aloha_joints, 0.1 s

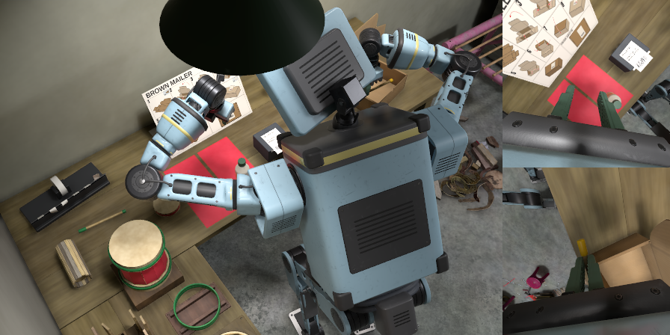R joints 122 55 -76 115 97 -105 -39, 460 -262 163, -10 -2 -100, 98 18 -10, 7. L joints 134 70 -68 129 98 -93 12, 447 279 271, 33 -15 -93, -73 -66 -16, 40. Torso joints 259. Base. Camera -655 549 1531, 56 -19 -81, -36 -93 -3
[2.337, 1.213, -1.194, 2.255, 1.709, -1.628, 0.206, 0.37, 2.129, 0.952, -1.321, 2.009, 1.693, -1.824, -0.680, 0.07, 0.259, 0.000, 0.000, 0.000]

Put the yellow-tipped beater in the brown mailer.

[2.334, 1.214, -1.196, 2.256, 1.706, -1.625, 0.205, 0.37, 2.110, 1.004, -1.349, 1.900, 1.621, -1.802, -0.993, 0.05, 0.260, 0.000, 0.000, 0.000]
